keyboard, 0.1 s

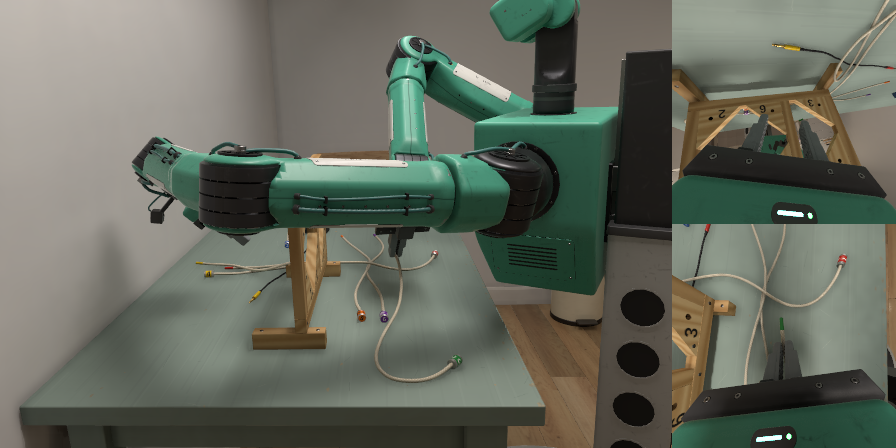R 108 361 1146, -10 86 49, 99 2 15, 4. L -193 283 1072, 67 71 20, 6 -32 95, 47. Base. Camera 1243, -1 25 97, 100 5 0

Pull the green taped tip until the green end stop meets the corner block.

R> a5 r2 s4 q4 x4 L> d11 f14 s1 i3 e1 l3 x7
